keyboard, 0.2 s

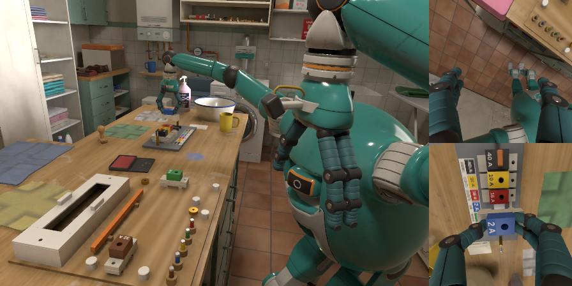R -197 352 1300, -3 100 1, -99 -3 17, 39, tips 0 -28 145, 12 28 146, -12 28 146. L 137 193 347, 0 100 0, -30 0 95, 126, tips 0 75 145, 12 -74 147, -12 -74 147. Base. Camera 485, 2 36 93, 100 -5 0

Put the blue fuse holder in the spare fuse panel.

R> x15
